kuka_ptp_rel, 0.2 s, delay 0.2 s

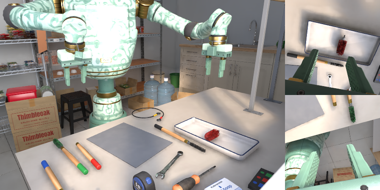R joints 82 23 -90 78 129 -119 72, 468 -141 271, -25 -10 -96, 39 -92 -1, 50. L joints 51 46 -34 75 103 -128 -7, 508 425 270, -1 0 -100, 90 43 -1, 50. Torso joints 430. Base. Camera 1294 -78 462, -93 22 -31, 24 97 -2

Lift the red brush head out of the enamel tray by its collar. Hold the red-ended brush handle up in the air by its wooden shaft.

R: PTP_REL {A1 1.13, A2 0.42, A3 -0.92, A4 1.22, A5 0.16, A6 0.91, A7 0.30}
L: PTP_REL {A1 0.58, A2 0.95, A3 -0.88, A4 0.78, A5 0.55, A6 0.83, A7 0.04}
SET_torso({t1 -17.5})
